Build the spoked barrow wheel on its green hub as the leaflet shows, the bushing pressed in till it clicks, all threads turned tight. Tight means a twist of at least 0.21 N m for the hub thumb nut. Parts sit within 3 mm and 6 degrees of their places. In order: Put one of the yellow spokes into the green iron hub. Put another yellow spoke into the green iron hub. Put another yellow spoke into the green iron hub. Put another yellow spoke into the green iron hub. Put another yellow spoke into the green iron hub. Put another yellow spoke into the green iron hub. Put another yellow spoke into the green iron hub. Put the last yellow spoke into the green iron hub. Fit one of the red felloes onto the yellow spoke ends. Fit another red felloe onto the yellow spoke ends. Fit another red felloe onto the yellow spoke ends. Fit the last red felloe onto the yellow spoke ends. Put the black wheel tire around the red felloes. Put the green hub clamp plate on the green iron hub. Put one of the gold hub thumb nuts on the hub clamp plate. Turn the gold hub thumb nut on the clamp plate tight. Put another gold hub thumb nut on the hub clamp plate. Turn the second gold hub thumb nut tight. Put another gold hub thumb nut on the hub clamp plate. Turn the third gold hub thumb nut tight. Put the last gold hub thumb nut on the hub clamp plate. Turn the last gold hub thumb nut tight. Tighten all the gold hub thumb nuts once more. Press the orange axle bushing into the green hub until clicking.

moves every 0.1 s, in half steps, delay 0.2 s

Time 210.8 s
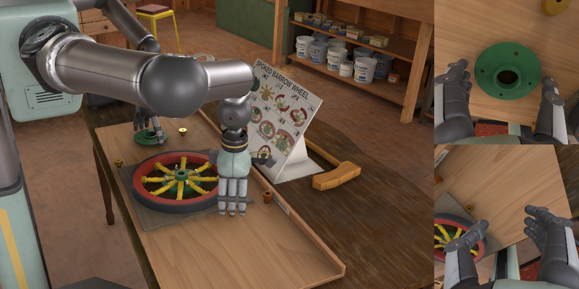C530 R510666473499600501490501401064t500458645i523540646m500540646r477540647e484566410 L439699617499600501559501419126t500576645i523426646m500426647r477426647e396584659

L498498499
Lt500498500i500503501m500502500r500502500
Lt500495500i500506501m500505500r500505500
Lr500505500
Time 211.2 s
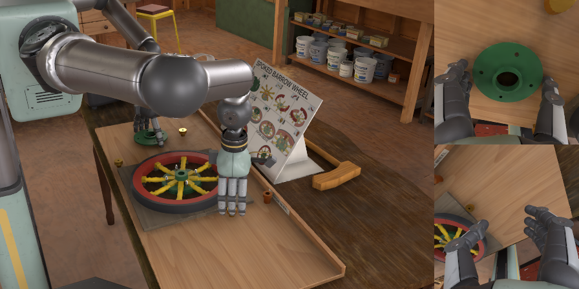C530 R509666473499600501490501401064t500458645i523540646m500540646r477540647e484566410 L439699617499600501559501419126t500576645i523427646m500427647r477427647e396584659

Lt500496499i500505500m500504500r500505500
Lt500497500i500504500m500504500r500505500
Lt500497500i500504500m500504500r500505500
Lt500502500i500504500m500501500r500504500
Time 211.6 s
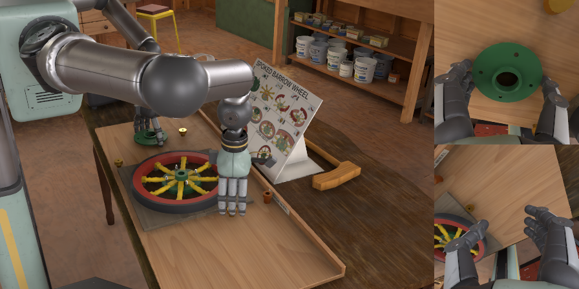C530 R509666473499600501490501401064t500458645i523540646m500540646r477540647e484566410 L439699617499600501559501419120t500570645i523434647m500433647r477434647e396584659

Li500504500m500499500r500504500
Li500504500r500504500
Li500504500r500499500
Lt500492502i500502501m500504501r500502501
Lt500477504i500508501m500511502r500509501
Lt500464504i500515502m500518503r500517502
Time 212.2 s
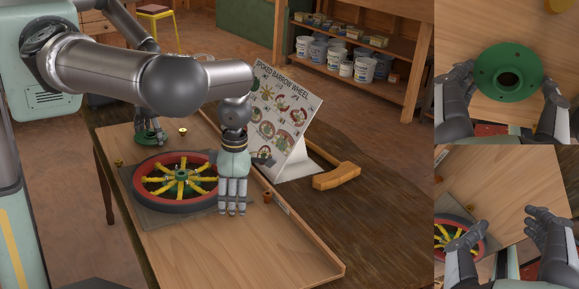C530 R509666473499600501490501401064t500458645i523540646m500540646r477540647e484566410 L439699617499600501559501419123t500573645i523439647m500432647r477438647e396584659

Lt500462503i500520502m500519503r500519502
L497496500t500463502i500521502m500520503r500521502
L497484500
L500466497m500521503
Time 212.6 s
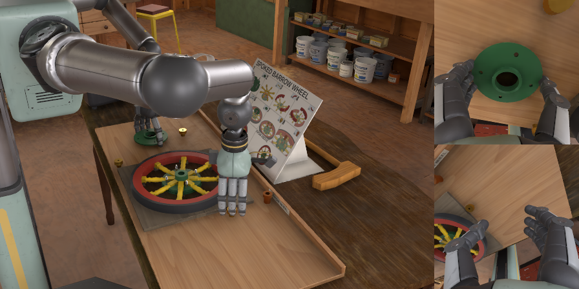C530 R509666473499600501490501401064t500458645i523540646m500540646r477540647e484566410 L439699617499600501559501419116t500568646i523439647m500435647r477438647e396584659

L505438489
Re503498502 L509418474e514460498
L520424451e543460488
L533444425e577476471
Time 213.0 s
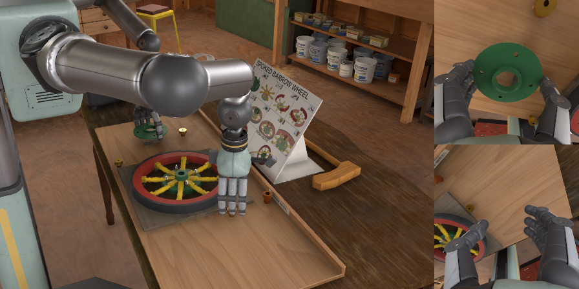C530 R509666473499600501490501401064t500458645i523540646m500540646r477540647e484566410 L440688614499600501559501419116t500568646i523439647m500435647r477438647e396578660

L542468402e604492456
L549486390e618502441
L549494383e619508425
L547496382e613514413
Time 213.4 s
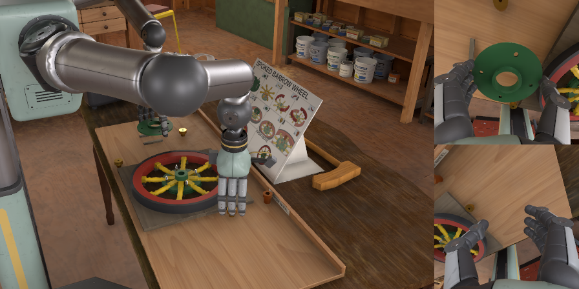C530 R510666473499600501490501401064t500458645i523540646m500540646r477540647e484566410 L449680595499600501559501419116t500568646i523439647m500435647r477438647e416576651

L548498384e600510411
L549496385500502497500
L547496386e582504394
L547496386e577486388
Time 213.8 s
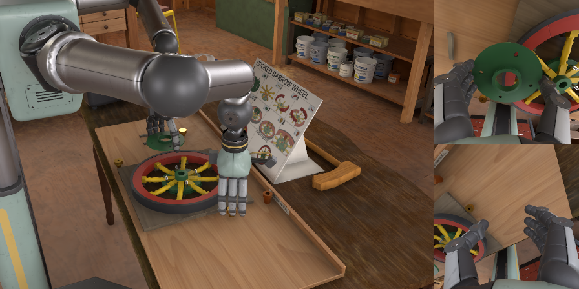C530 R509666473499600501490501401064t500458645i523540646m500540646r477540647e484566410 L460680569499600501558502419116t500568646i523439647m500435647r477438647e440578631

L543504398e560492395
L538510412
L527514438
L514518463
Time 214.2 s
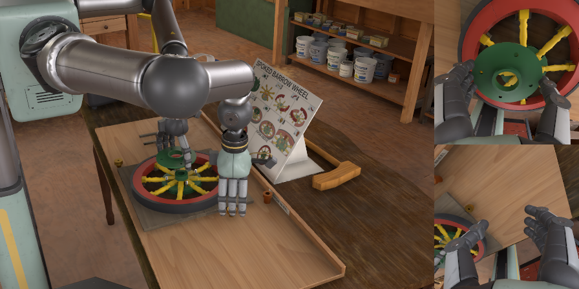C530 R510666473499600501490501401064t500458645i523540646m500540646r477540647e484566410 L470682546499600501558502419116t500568646i523439647m500435647r477439647e453578609

L505514486
L500508497
L497504500
hold
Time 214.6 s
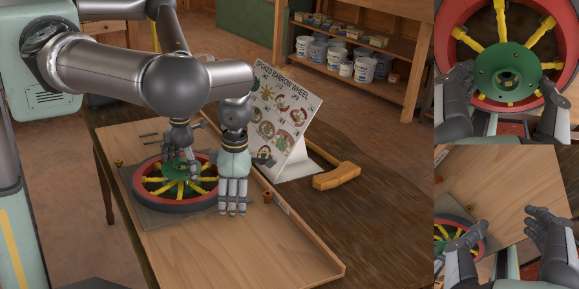C530 R510666473499600501490501401064t500458645i523540646m500540646r477540647e484566410 L472686541499600501558501419116t500568646i523439647m500435647r477439647e455581604

L497498500
hold
hold
hold
hold
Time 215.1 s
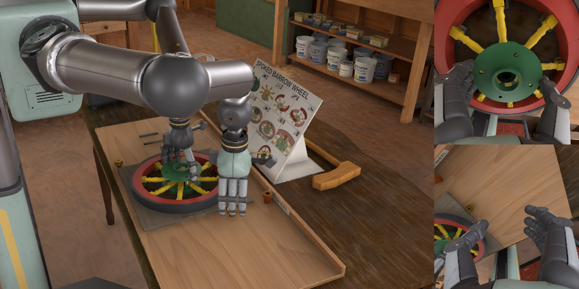C530 R510666473499600501490501401064t500458645i523540646m500540646r477540647e484566410 L472686541499600501558501419116t500568646i523439647m500435647r477439647e455581604

hold
L496496502
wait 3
L496500502
L496504502502498501500
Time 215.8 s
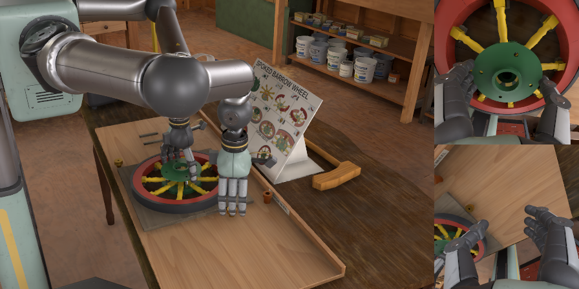C530 R510666473499600501490501401064t500458645i523540646m500540646r477540647e484566410 L472686541499600501558501419116t500568646i523439647m500435647r477439647e455581604

L496506502
L497504500
L497504500
L499502502
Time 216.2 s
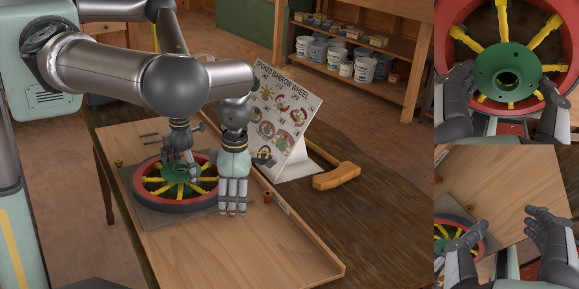C530 R510666473499600501490501401064t500458645i523540646m500540646r477540647e484566410 L472688542499600502559502419116t500568646i523439647m500435647r477439647e455582603

hold
L496498502
hold
L494498501
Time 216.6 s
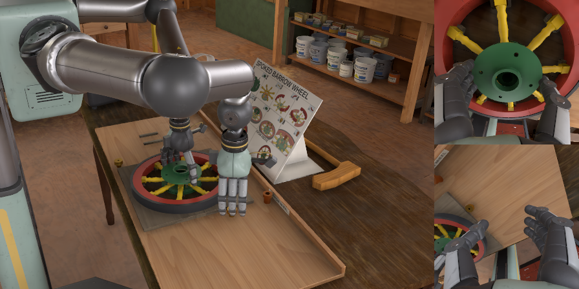C530 R510666473499600501490501401064t500458645i523540646m500540646r477540647e484566410 L472689542499600502559502419116t500568646i523439647m500435647r477439647e455583603

L496498499
L498498499
L500498503
hold
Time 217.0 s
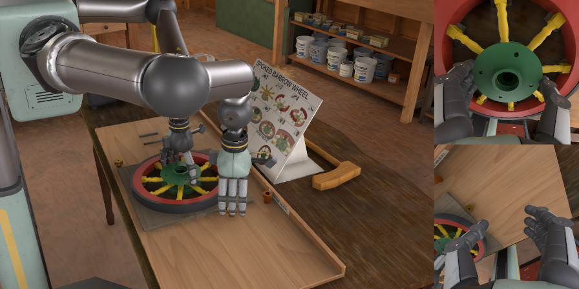C530 R509666473499600501490501401064t500458645i523540646m500540646r477540647e484566410 L472689541499600502559502419116t500568646i523439647m500435647r477439647e455583603

L496498502
L496502502
L497506500
L497506500
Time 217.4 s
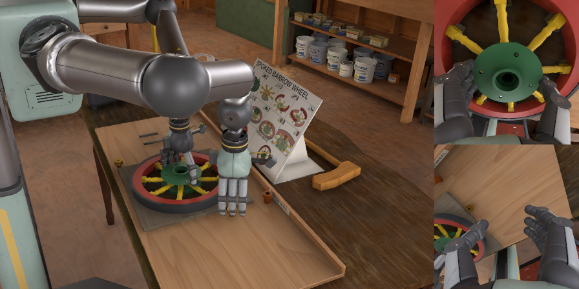C530 R510666473499600501490501401064t500458645i523540646m500540646r477540647e484566410 L472690542499600502559502419116t500568645i523439647m500435647r477439647e455584603

L497506500
L497504500
L497504500
hold
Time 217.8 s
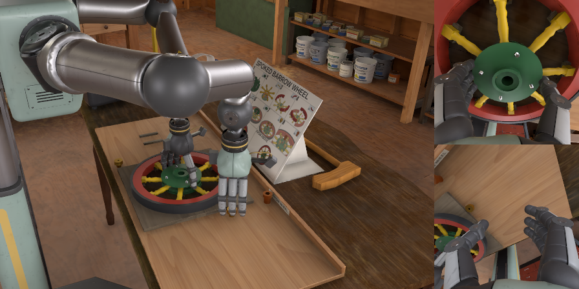C530 R510666473499600501490501401064t500458645i523540646m500540646r477540647e484566410 L472692542499600502559502419116t500568646i523439647m500435647r477439647e455585602

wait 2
L499498502t500482503i500510501m500510502r500511501
L499496502t500499500i500500501m500500501r500500501
L499492502t500501500i500499500m500499500r500499500
L499488502i500499500r500499500
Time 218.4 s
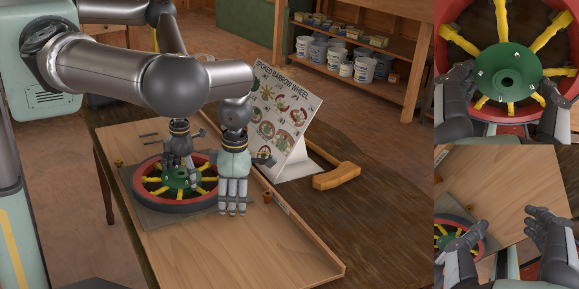C530 R509666473499600501490501401064t500458645i523540646m500540646r477540647e484566410 L472693542499600502558502419117t500569645i523439647m500434647r477438647e455585602

L497484500t500500501m500499500
L497482500t500500501i500499500r500499500
L497476500t500504500i500494500m500495500r500494500
L497470500t500506499i500490500m500494500r500490500
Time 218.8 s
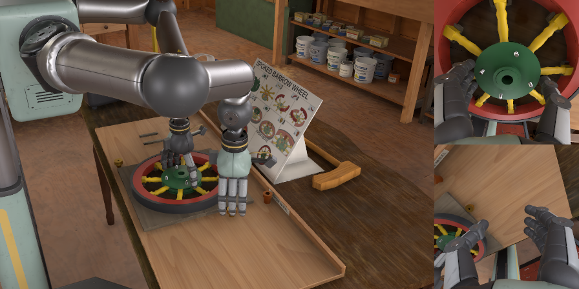C530 R509666473499600501490501401064t500458645i523540646m500540646r477540647e484566410 L472690542499600502559502419120t500570645i523438647m500433647r477437647e455584603

L497464500i500491500r500491500
L496464502
L497470500i500498500m500499500
L497478500
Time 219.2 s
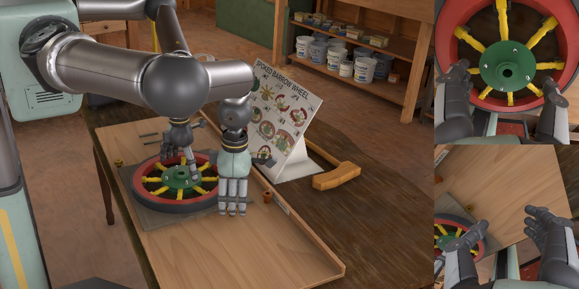C530 R510666473499600501490501401064t500458645i523540646m500540646r477540647e484566410 L472683542499600502559502419126t500576645i523427647m500426647r477426647e455579604

hold
hold
L497498500t500499501
L497498500
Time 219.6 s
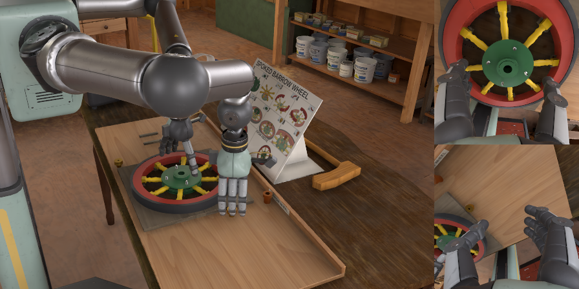C530 R510666473499600501490501401064t500458645i523540646m500540646r477540647e484566410 L472680542499600502559502419126t500576645i523426647m500426647r477426647e455578605

hold
Li500495498r500495498
Li500487493r500486493
Li500477486r500481490
Li500481488
Li500486491r500482487
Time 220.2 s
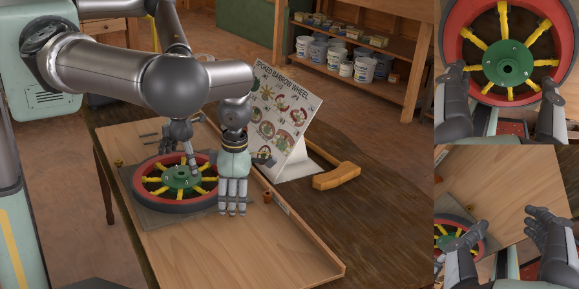C530 R509666473499600501490501401064t500458645i523540646m500540646r477540647e484566410 L472680542499600502559502419126t500576645i523415642m500426647r477415642e455578604

Li500492494r500489492
Li500494495r500491493
Li500496496
L498498503t500498500m500502500
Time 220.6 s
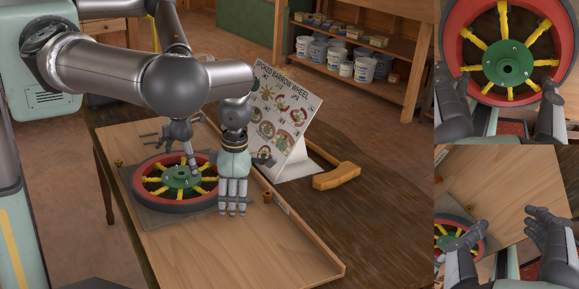C530 R509666473499600501490501401064t500458645i523540646m500540646r477540647e484566410 L472680542499600502559502419126t500575645i523400631m500426647r477399630e455578604

L497490510500494500500t500495500i500498499m500506500
L497484525500486500500t500492499m500509499
L499480550498470499500t500490499m500510499
Re502500501 L498482575498454499500t500490499m500510499e473472562
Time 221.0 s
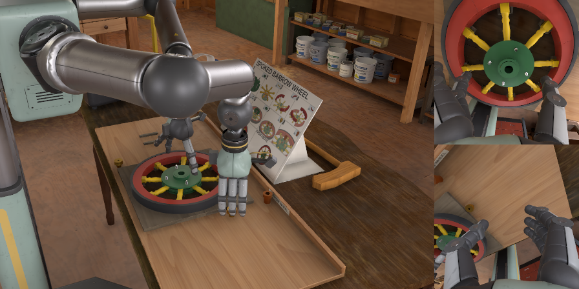C530 R510666473499600501490501401064t500458645i523540646m500540646r477540647e484566410 L472679544499600502563502422121t500571646i523397628m500432647r477398629e454577607

L499488598501442498500t500491500m500510500e465464573
L500494610501434498500t500493500m500511500e454480582
L501498613500430500500t500494500m500511500
L499500615500430500500t500494500m500512500
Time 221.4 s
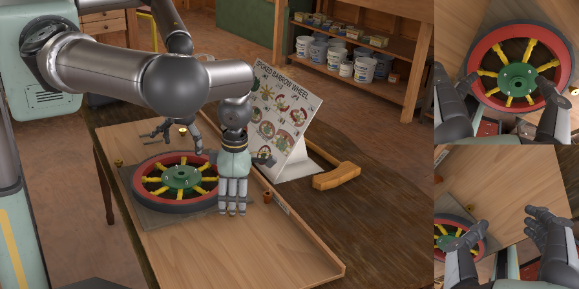C530 R509666473499600501490501401064t500458645i523540646m500540646r477540647e484566410 L472676564499600501589501454098t500560645i523397629m500444647r477397629e446572623

L499500615501432498500t500493499m500512500
L499500612501432498500t500492499m500512500
L499498612500430500500t500492500m500512500
L499498615500430500500t500491500m500512500
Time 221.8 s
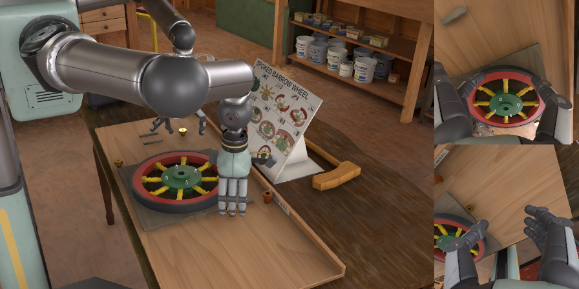C530 R509666473499600501490501401064t500458645i523540646m500540646r477540647e484566410 L473676589499600501600501506077t500553645i523397629m500458647r477397629e431573640

L501500616501430498500t500491500m500512500e440498546
L499500615501430498500t500491500m500505500
L501498613501432498500t500491500m500505500
L499500612500432500500t500490500
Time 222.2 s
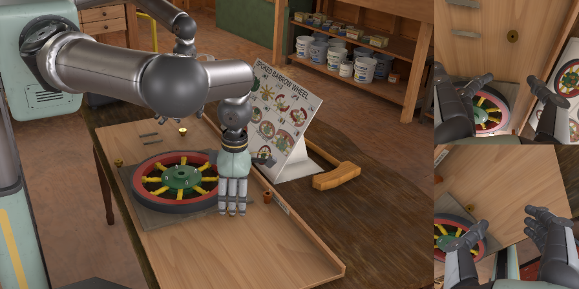C530 R509666473499600501490501401064t500458645i523540646m500540646r477540647e484566410 L473676614500600500583500556056t500544645i523397629m500471647r477397629e417573650

L501500613500430500500t500489500
L501498613501430498500t500492500m500501500
L499498612503432500500t500493499i500501501m500513497r500501501
L501500613503432500500t500499500i500501500m500501500r500500499e491506506
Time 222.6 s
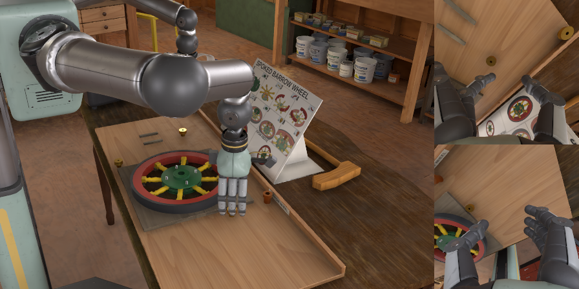C530 R509666473499600501490501401064t500458645i523540646m500540646r477540647e484566410 L473676639500600499543501590043t500534645i523397629m500473647r477397629e408575655

L500508610501432498500t500497500r500500499e498510503
L500518603501436498500t500497500i500499499r500499499e507518497
L499536580500450500500i500496496e517528490
L501550554500466500500i500496496e525532486
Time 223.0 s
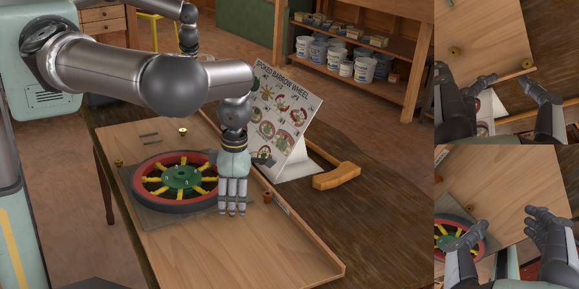C530 R509666473499600501490501401064t500458645i523540646m500540646r477540647e484566410 L473679663500600500493500600038t500530645i523401632m500475646r477398629e406578656

L499550529501482498500i500496496m500499500e520530489
L499540509i500498498
L497522500
L497508498
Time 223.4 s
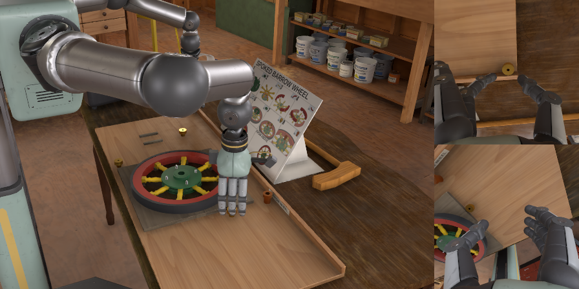C530 R510666473499600501490501401064t500458645i523540646m500540646r477540647e484566410 L474689671500600499476501597037t500529645i523400632m500474647r477397629e409583654

hold
hold
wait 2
L498498499
L500498497
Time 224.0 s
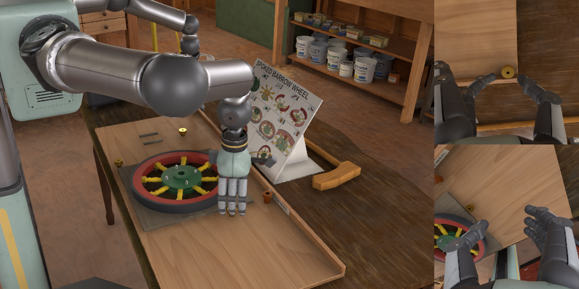C530 R509666473499600501490501401064t500458645i523540646m500540646r477540647e484566410 L474690671501600500476501597038t500529645i523401632m500474647r477397629e409584654

hold
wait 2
L496512502502500501500
L497526505
L498530503
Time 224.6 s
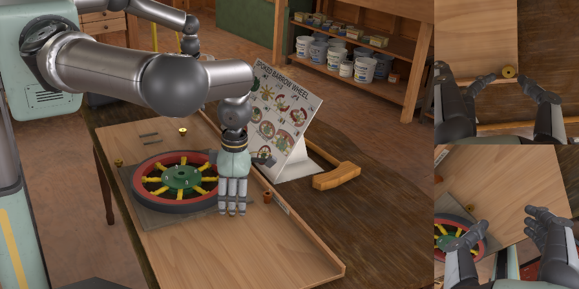C530 R509666473499600501490501401064t500458645i523540646m500540646r477540647e484566410 L474691671501600500476500597038t500529645i523401632m500474647r477397629e410585654

L500526500500498500500
L498516499
L498504499500500500500
hold
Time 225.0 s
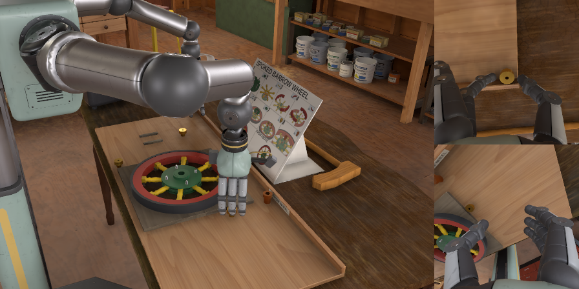C530 R509666473499600501490501401064t500458645i523540646m500540646r477540647e484566410 L474697671500600500476500597038t500529645i523401632m500474647r477397629e412588652

hold
Lt500497500i500496497m500503500
Lt500495500m500505500
hold
Lt500495500m500505500
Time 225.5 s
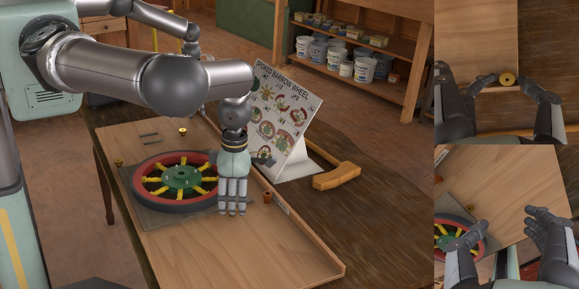C530 R509666473499600501490501401064t500458645i523540646m500540646r477540647e484566410 L474697671500600500476500597035t500528645i523400631m500475646r477397629e412588652

Lt500495500m500505500
Lt500495500m500505500
Lt500498500m500505500
Lt500497499i500501501m500505498r500501501
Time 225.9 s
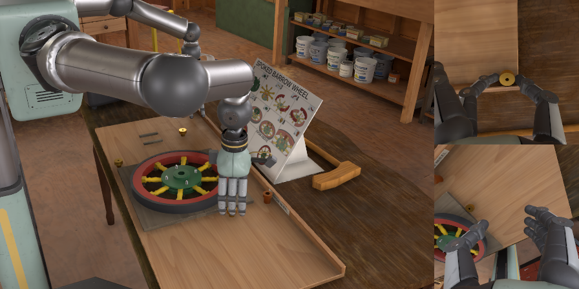C530 R509666473499600501490501401064t500458645i523540646m500540646r477540647e484566410 L474697671500600500476500597025t500523645i523398629m500480647r477397629e412588652

Lt500493498i500504504m500511496r500506505
Lt500489496i500506505m500516493
L498490499i500507506m500515494r500506505
L498472499t500489496i500508506m500516494r500506505
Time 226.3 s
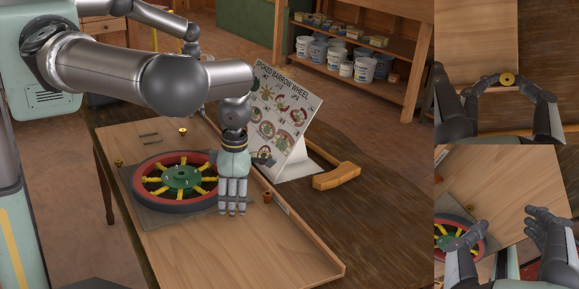C530 R509666473499600501490501401064t500458645i523540646m500540646r477540647e484566410 L474697671500600500476500597023t500522645i523399631m500482646r477400631e412588652

L498446496i500506504r500506505
L498418489i500505503r500507505
L499412467i500505503r500507505
L501420440500502500500i500506504
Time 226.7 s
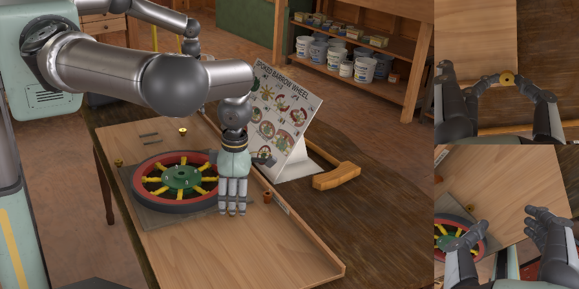C530 R509666473499600501490501401064t500458645i523540646m500540646r477540647e484566410 L474689671500600500476500597021t500521645i523409639m500482646r477406637e409583655

L505446410i500507504r500505503e500474503
L508474385500502500500i500505503r500502501e516472494
L508492368499504502500e532480486
L507496365i500502501r500502501e540492482
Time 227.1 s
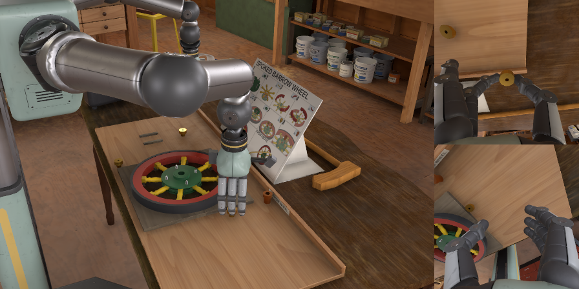C530 R509666473499600501490501401064t500458645i523540646m500540646r477540647e484566410 L475675656500600501477499597021t500521645i523416643m500482646r477413641e407575656

L506500367500502500500
L508498368498504499500
Re504500505 L507498365i500501500r500503501e560504464
Re504500505 L508498368500502500500e570488454
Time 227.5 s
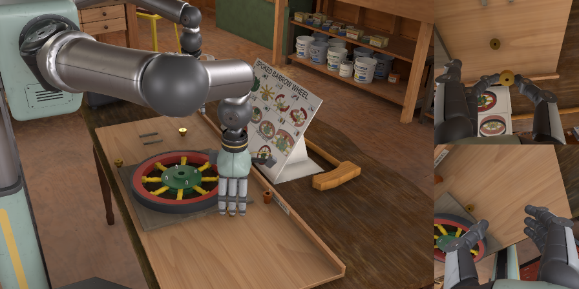C530 R509666473499600501490501401064t500458645i523540646m500540646r477540647e484566410 L477675626500600501479499598021t500521645i523418644m500482646r477415642e416575651

L507498370500504500500i500501500r500503501e572490443
L506498367i500503501r500504502e572504440
L506498367497504500500e573494429
L506500367e575486418
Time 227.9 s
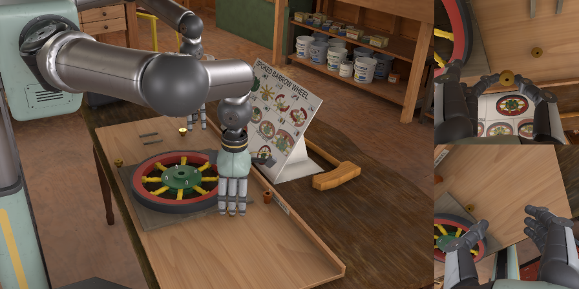C530 R509666473499600501490501401064t500458645i523540646m500540646r477540647e484566410 L479675597500600501482499598021t500521645i523420644m500482646r477418643e431574640

L507498370500502500500
L508498368500504500500
L506508377
L504520395498502499500
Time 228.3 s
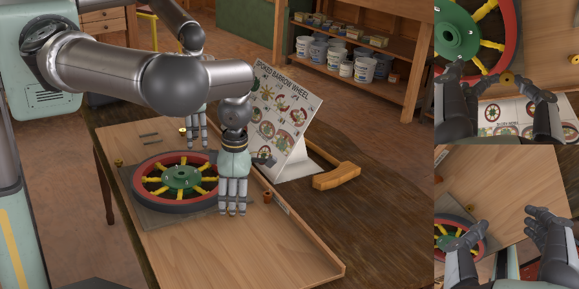C530 R509666473499600501490501401064t500458645i523540646m500540646r477540647e484565410 L481675568499600500484499599021t500521645i523422645m500482646r477421645e447574621

L503528423
L501534454498502499500e519520452
L498530479e512516469
L497518493
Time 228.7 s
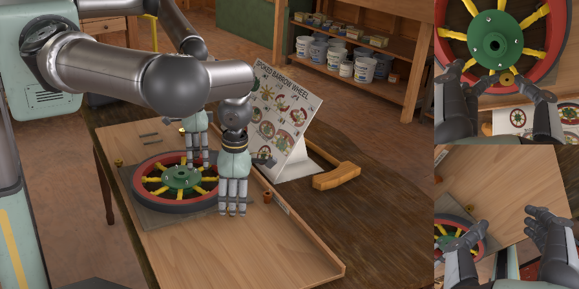C530 R510666473499600501490501401064t500458645i523540646m500540646r477540647e484565410 L483680547499600500486500599021t500521645i523422645m500482646r477421645e454579607

L497508500
L499502502
L497500500
L497500500
